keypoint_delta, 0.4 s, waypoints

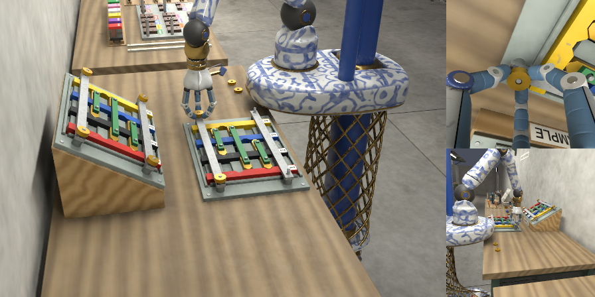R -74 729 1457, 0 100 0, 10 0 -100, 23, tips 0 -22 145, 16 9 146, -15 10 146. Base. Camera 784, 0 51 86, 100 0 0

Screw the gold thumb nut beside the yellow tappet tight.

R500499502527500475476500524t500513494i480490489m518487488
